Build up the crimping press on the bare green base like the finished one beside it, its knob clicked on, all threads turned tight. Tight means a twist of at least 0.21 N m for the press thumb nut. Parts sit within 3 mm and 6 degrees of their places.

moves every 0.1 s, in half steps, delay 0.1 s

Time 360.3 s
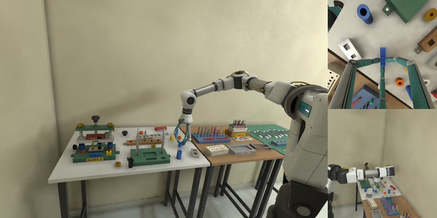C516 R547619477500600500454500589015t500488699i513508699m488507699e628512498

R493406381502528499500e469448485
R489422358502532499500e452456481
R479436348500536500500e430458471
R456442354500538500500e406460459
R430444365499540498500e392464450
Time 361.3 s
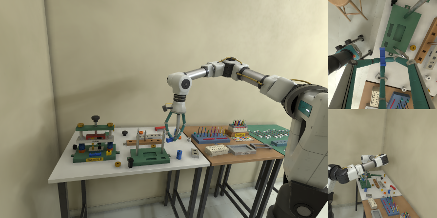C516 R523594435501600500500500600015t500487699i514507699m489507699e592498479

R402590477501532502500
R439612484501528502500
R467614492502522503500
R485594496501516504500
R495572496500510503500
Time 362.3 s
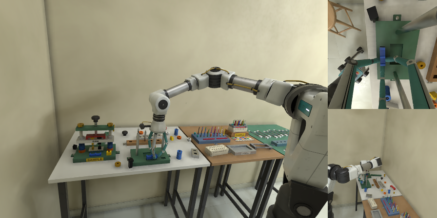C516 R506620431500600500524500597015t500487699i514508699m489506699e578513471

hold
R502498499
hold
hold
Ri491494497m509496497
hold
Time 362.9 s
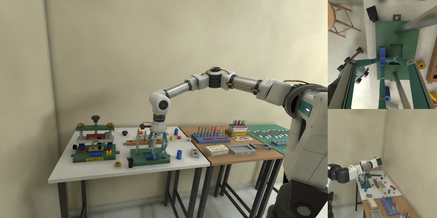C516 R506620431500600500523500597015t500487699i514508699m489507699e578513471

hold
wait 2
R501498494
hold
R501500494
R500502497
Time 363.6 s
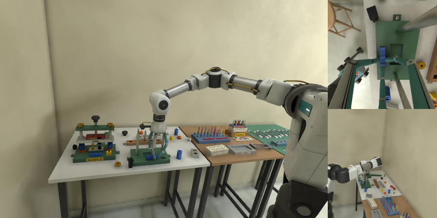C516 R506620431500600500523500597015t500487699i514508699m489507699e578513471

R500504497
R500504497
R500506497
hold
hold
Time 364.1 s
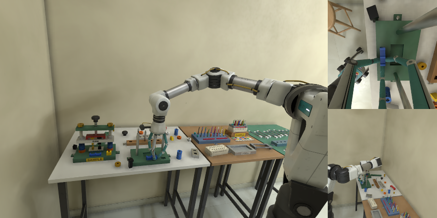C516 R506621431500600500524500597015t500487699i514508699m489507699e578514471

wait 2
Rt500505498i493495497m506497498
Rt500502499i497498499m502499499
Rt500499500i501500500m499500500
Rt500499500i501501500m499501500
Rt500498500i502501500m498501500
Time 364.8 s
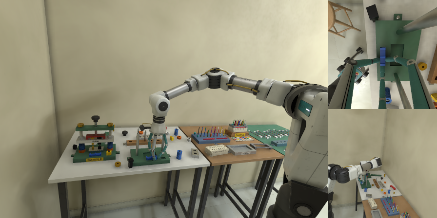C516 R506622431500600500523500597017t500486699i515508699m488507699e578514471

Rt500498500i502501500m498501500
Rt500496500i503502500m497502500
Rt500497500
hold
hold
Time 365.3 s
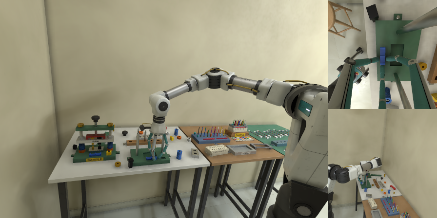C516 R506622431500600500523500597025t500482699i518510699m485509699e578514471

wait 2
R508476497500498500500t500493500i506503500m494503500
R519456499500492500500t500487501i511506501m488506501
R551446503500472500500t500483501i515509501m485509501
R587454504500450500500t500484500i514508500m485509500
R611468507500430500500i508505500m490506500
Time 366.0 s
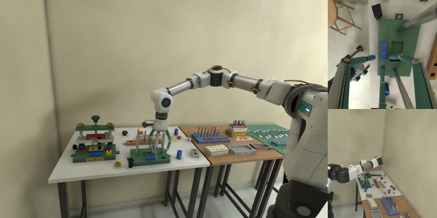C516 R512615432500600500512500599061t500464700i533519700m469518700e583510475

R620478510500418500500i503502500e578476557
R619484515502412499500e583480556
R614488521500410497500e586484554
R608490530500410497500
R602490540500408497500
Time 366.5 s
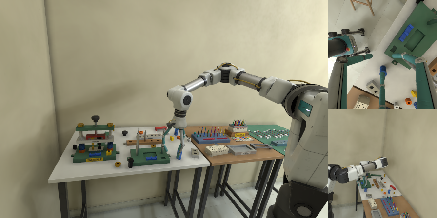C516 R535612435499600500455499589070t500459699i536521700m464521700e600506486

R595488550500408497500
R591490558500408497500e606506547
R587494570500408497500e613506544
R586498578500408497500
R582514579502414499500
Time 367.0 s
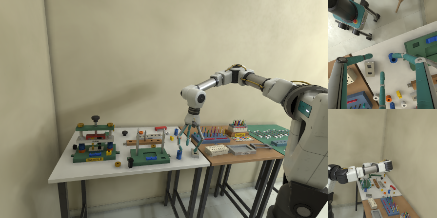C516 R553611448500600500411500545070t500459699i536521700m464521700e621506495

R571528572500424500500
R553540550500442500500
R532542531502458499500
R515534514502476499500
R505522504
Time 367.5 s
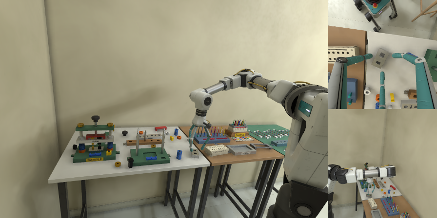C516 R563618458500600500400500507070t500459699i536521700m464521700e634512499

R502512499
hold
R500500497
hold
hold
R500512497
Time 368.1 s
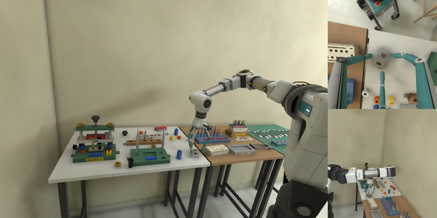C516 R563620459500600500400500506070t500459699i536521700m464521700e634512499

R499526498
R499530498
R499524498e493508500
R500514497e497504500
hold
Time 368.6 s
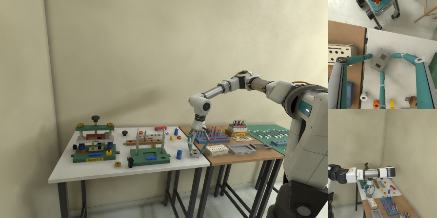C516 R563625459500600500400500506070t500459699i536521700m464521700e632514499

hold
Rt500502500i497499500m502498500
Rt500505500i495498500m504497500
Ri496497500
Rt500505500i496497500m501500500
Rt500505500i496497500m499500500
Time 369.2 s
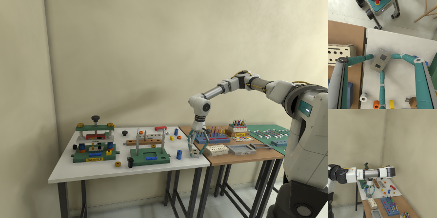C516 R563625459500600500400500506062t500463699i533519700m467519700e632514499

Ri495497500
Rt500505500i495497500m499500500
R502498499t500504500i500499500
Ri495496498m506497499
Rt500511497i485490495m516491496
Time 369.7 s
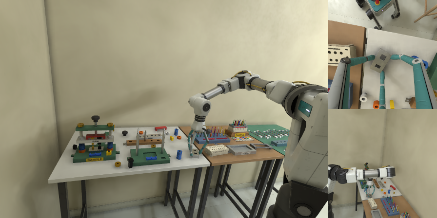C516 R563625459500600500400500506057t500469700i529518700m467520700e632514499

Rt500518495i475484492m525485494
Rt500522494i477483493m521484494
Rt500526493i483482494m514484496
Rt500524494i490480495m506484497
Ri493478496m505483497
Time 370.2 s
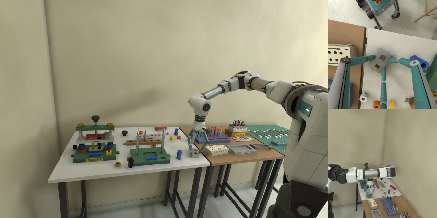C516 R563625459500600500400500506039t500469699i515515697m481515697e632514499

Ri494477495m505482496
hold
Ri495477495m504482497
Rt500525493i496477495m503482497
R502494496i497476495m502482497
R502474496i497476495m501483497
R498450494500504500500i497477495m500483497
R488428479500524500500i497479496m499482498
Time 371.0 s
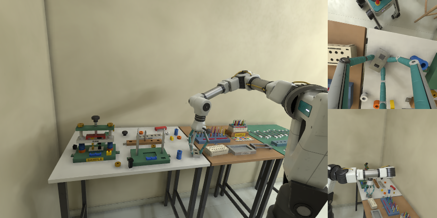C516 R563623459500600500400500506039t500466699i516513698m481513697e633513499

R476418463500548500500e485466493
R465426449500570500500e461462486
R458438439500584500500
R459450436500590500500
R460458438500592500500
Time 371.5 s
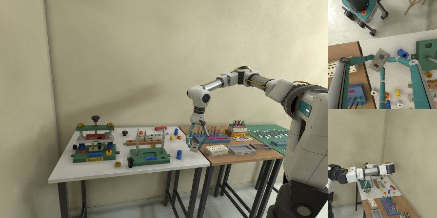C516 R557610450500600500412500548039t500466699i516513698m480512698e625506496

R460462440500592500500
R461464442500592500500e444476477
R461464446500592500500e448472476
R461466449500592500500
R462466454500592500500
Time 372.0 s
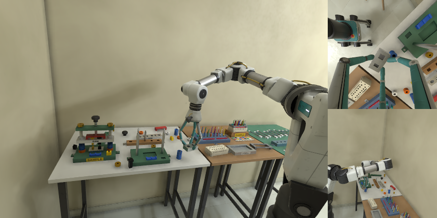C516 R549603439500600500458500591039t500466699i516513698m480512698e613501492

R460466458500594500500
R458464462500594500500e460478475
R457464464500592500500e460474472
R453464469501592502500e463474472
R452464475501592502500e466476473
